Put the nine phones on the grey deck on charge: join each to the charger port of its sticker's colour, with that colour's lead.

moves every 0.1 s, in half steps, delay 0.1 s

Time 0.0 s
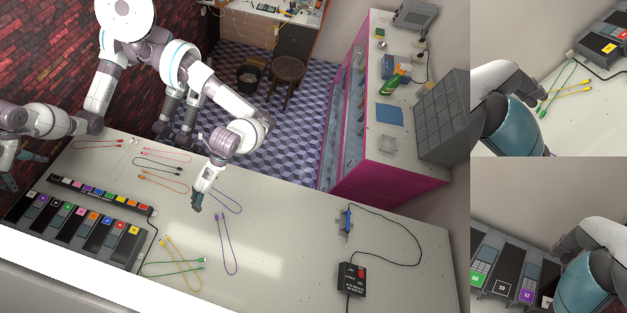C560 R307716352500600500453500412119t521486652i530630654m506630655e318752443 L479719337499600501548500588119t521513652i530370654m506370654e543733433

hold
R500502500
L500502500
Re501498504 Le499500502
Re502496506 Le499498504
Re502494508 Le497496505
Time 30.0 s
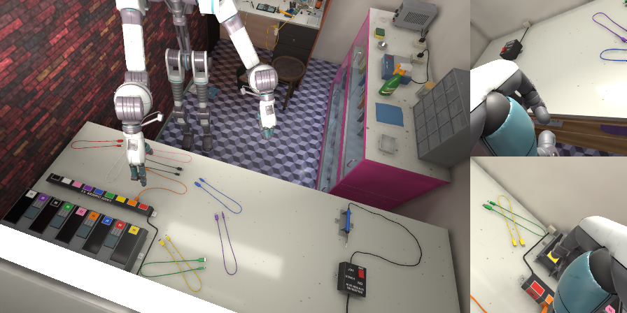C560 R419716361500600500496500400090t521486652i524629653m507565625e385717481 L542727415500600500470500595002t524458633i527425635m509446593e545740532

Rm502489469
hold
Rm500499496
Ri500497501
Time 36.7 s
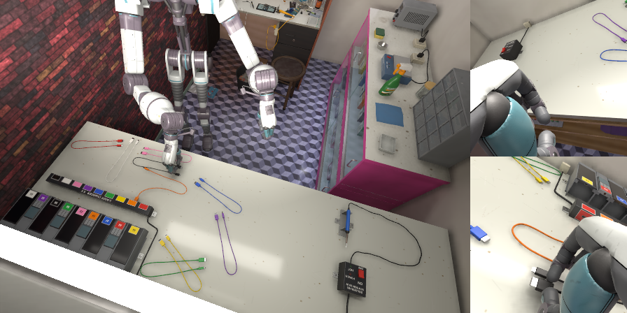C560 R437769390510599496464500407001t524541633i527572635m509554581e370741506 L542727415500600500470500595002t524458633i527425635m509446593e545739532

R500502500
Rm500502498
R496486499
R490466503
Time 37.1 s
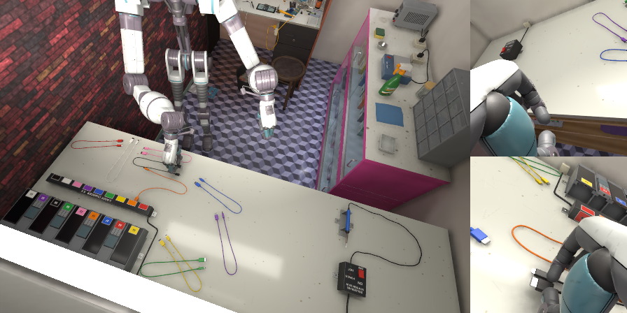C560 R437769390510599496464500407002t524541633i527572635m509555579e370741506 L542727415500600500470500595002t524458633i527425635m509446593e545739532

R483434505498504499500
R478404509495512497500e472480477
R476382510486520496500e457472469
R474372512477526492500e469480482
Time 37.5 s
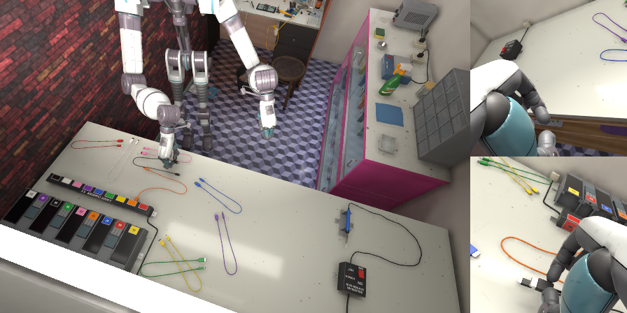C560 R433752391511599492459497409002t524541633i527572635m509556578e364737502 L542727415500600500470500595002t524458633i527425635m509446593e545740532

R475368514471532488500e493494496
R477364515470538484500e511498495
R477366513469542482500e524496489
R479366513471544480500e535490483
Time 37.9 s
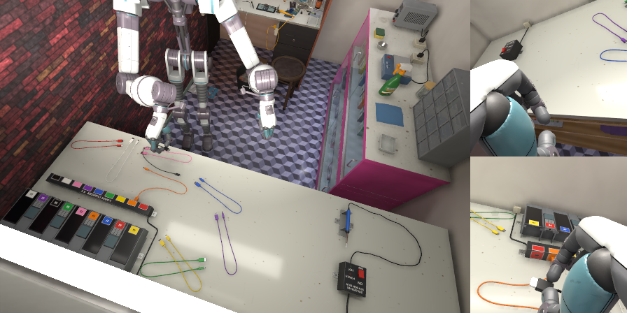C560 R428726393516594471440486421002t524541633i527572635m509556578e363737501 L542727415500600500470500595002t524458633i527425635m509446593e545739532

R480364510470544476500e545484476
R480366508470546471500e552478472
R473372506472548469500e555474467
R467368502472546469500e553464461
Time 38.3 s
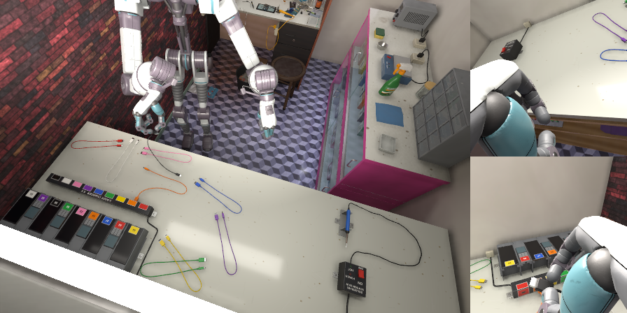C560 R424697394519582446416486448002t524541633i527572635m509556578e372734497 L542727415500600500470500595002t524458633i527425635m509446593e545740532

R454374493474546468500e538452455
R442380482476544470500e524442449
R428388470483542472500e544442451
R414402459492542475500e579442459
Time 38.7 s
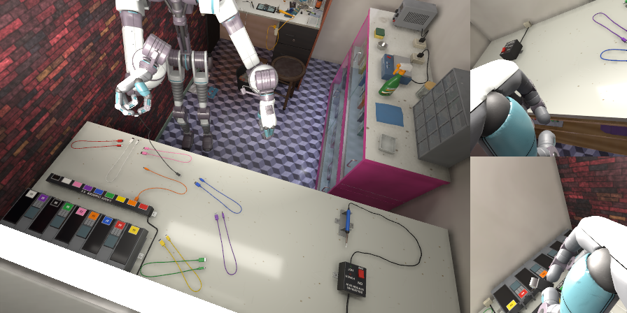C560 R414669392516565426402501480002t524541633i527572635m509556578e380724487 L542727415500600500470500595002t524458633i527425635m509446593e545739532

R408416451500540479500e579434459
R401428444501536483500e545424455
R396444442500534487500e505428455
R396456442499530490500e474434456
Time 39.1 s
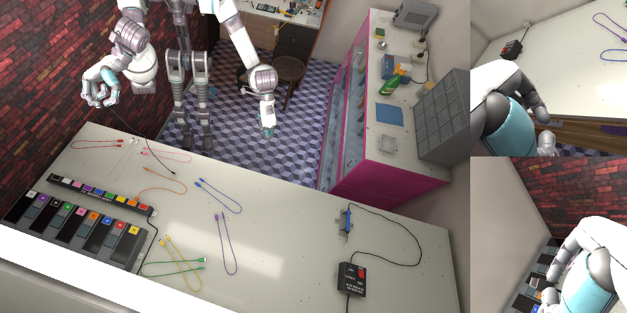C560 R394650382505562422402518508002t524541633i527572635m509556578e394710478 L542727415500600500470500595002t524458633i527425635m509446593e545739532

R406466447498524492500e457442461
R421472455499518496500e451452469
R439476466499512498500e454462479
R457482476498508501500e460472485
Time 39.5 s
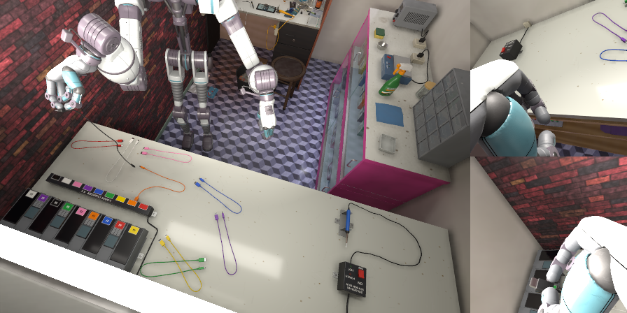C560 R374643371495562422406524525002t524541633i527572635m509556578e386697469 L542727415500600500470500595002t524458633i527425635m509446593e545740532

R472488483e472484492
Re487496498
hold
hold
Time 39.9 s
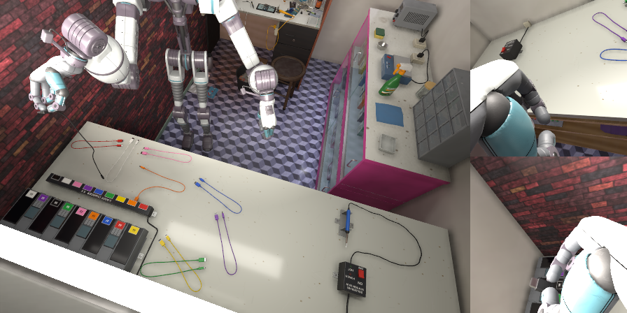C560 R367640367492562422407524528002t524541633i527572635m509556578e380693467 L542727415500600500470500595002t524458633i527425635m509446593e545739532

hold
R494522502e487518506
R489548505500502500500e474536516
R481582508501502502500e473562529
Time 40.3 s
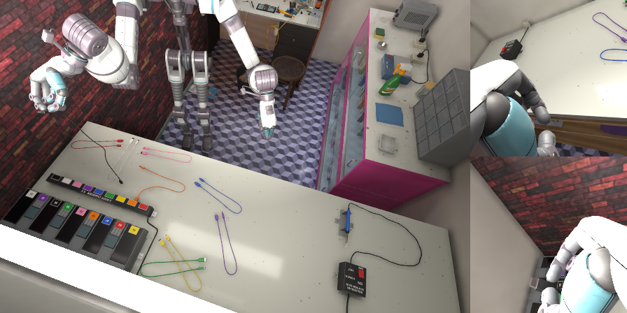C560 R367641367492561421407524528002t524541633i527572635m509556578e380694468 L542727415500600500470500595002t524458633i527425635m509446593e545739532

R478598509e491576540
R471616513507500502500e496582547
R464618517513502502500e487572546
R453616518521502502500e474556539
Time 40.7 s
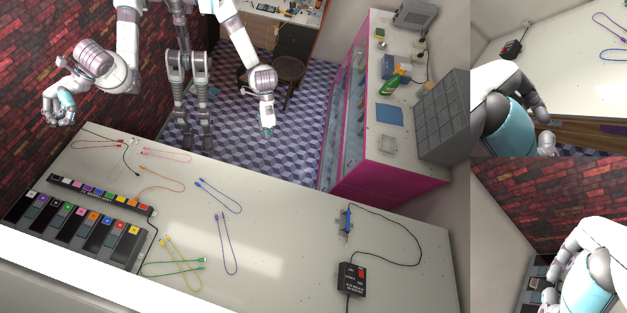C560 R362662369491563423407522529002t524541633i527572635m509556578e376709476 L542727415500600500470500595002t524458633i527425635m509446593e545740532

R448616520528502502500e469544535
R440612523530502501500e464538532
R435608526530502501500e462536533
R433608527529502499500e462534533
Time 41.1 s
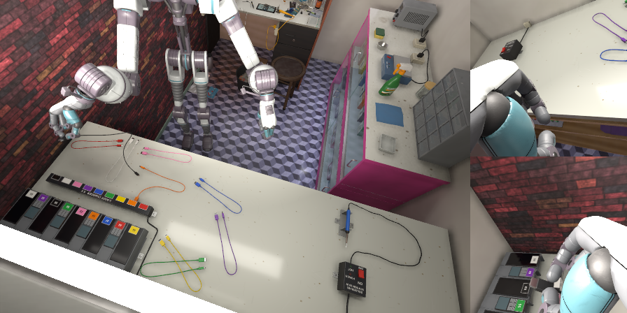C560 R351687374489575435407515534002t524541633i527572635m509556578e370720484 L542727415500600500470500595002t524458633i527425635m509446593e545739532

R433604527527502500500e462530533
R433604527527500500500e463526530
R431606527529500498500e463524530
R431608527528502496500e465520528
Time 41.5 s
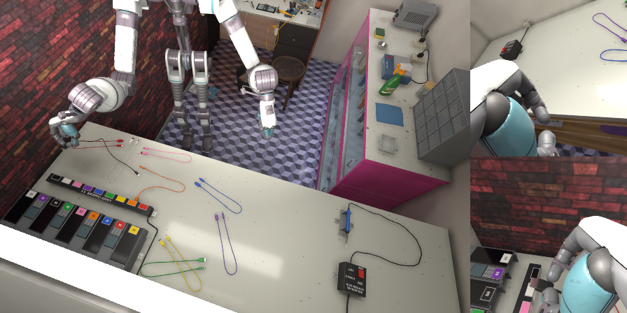C560 R336711380488587452407507537002t524541633i527572635m509556578e361727491 L542727415500600500470500595002t524458633i527425635m509446593e545739532

R431606527528502496500
R431606527528500496500
R430606525527500494500t502511495
R432606523525500492500
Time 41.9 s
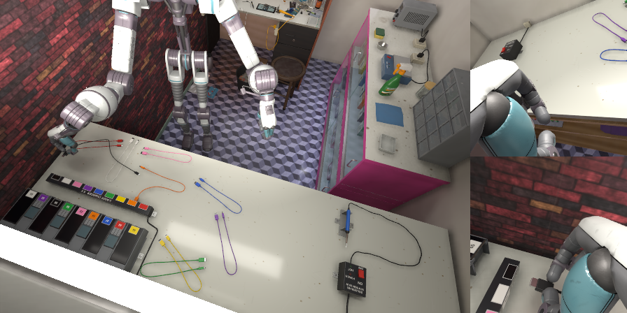C560 R322735387491596472408502539002t524541633i527572635m509556578e354731496 L542727415500600500470500595002t524458633i527425635m509446593e545739532

R431602519523500493500e467500510
R438598509515500495500e471500509
R444588496e481500506
R459572483e491494497
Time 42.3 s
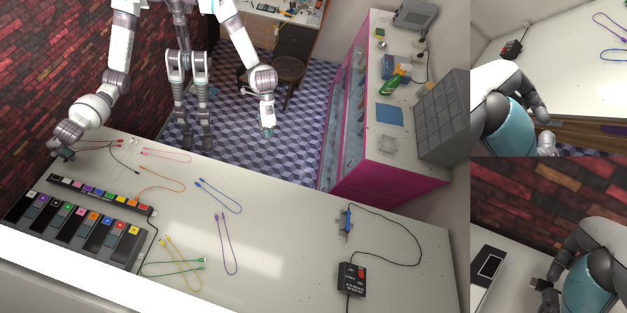C560 R307758391496599488408500539002t524541633i527572635m509556578e348731499 L542727415500600500470500595002t524458633i527425635m509446593e545740532

R471554473
R482536470
R489522472
R497508482
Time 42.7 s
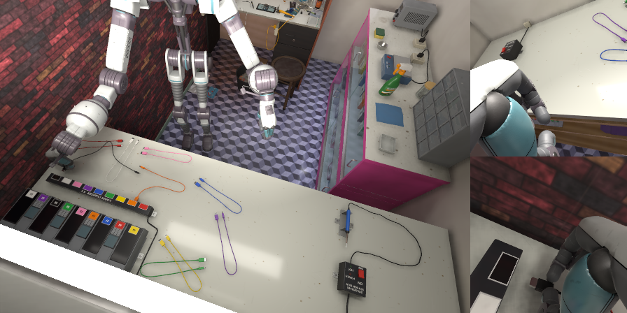C560 R300771387496599489408501539002t524541633i527572635m509556578e347728496 L542727415500600500470500595002t524458633i527425635m509446593e545740532

R500500494
hold
hold
R498502492499498502500
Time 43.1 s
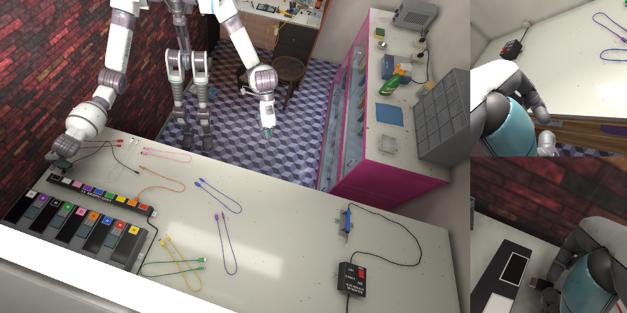C560 R299772385496599488408500539002t524541633i527572635m509556578e347727494 L542727415500600500470500595002t524458633i527425635m509446593e545740532

R496506487
R496504489499498502500
R498500492
hold
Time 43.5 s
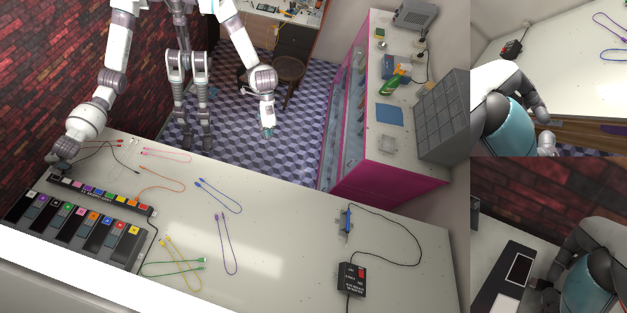C560 R299773383494599487407499538002t524541633i527572635m509556578e347726493 L542727415500600500470500595002t524458633i527425635m509446593e545740532

hold
hold
hold
hold
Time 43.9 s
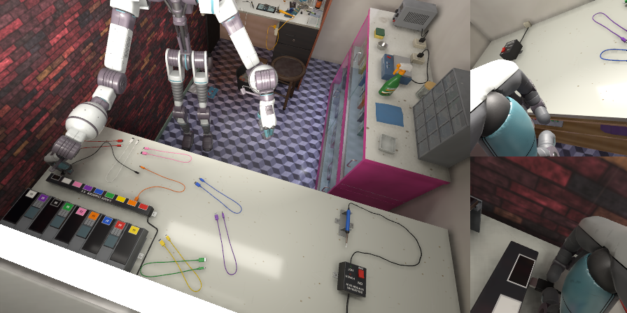C560 R299773382494599487407499538002t524541633i527572635m509556578e347725493 L542727415500600500470500595002t524458633i527425635m509446593e545740532

hold
hold
R499498498501500498500
R499498496500500494500
